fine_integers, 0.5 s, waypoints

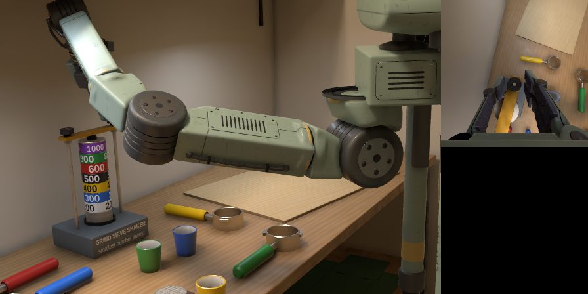R 735 -242 283, -15 -45 -88, -95 32 0, 38. Base. Camera 352 1058 509, 11 -97 -23, -99 -10 -5
73454,-24195,28273,15883,-22021,3945,3836,0,0,0

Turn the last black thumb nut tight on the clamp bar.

73110,-23465,29705,15336,-21286,4601,3827,-2,-3,3
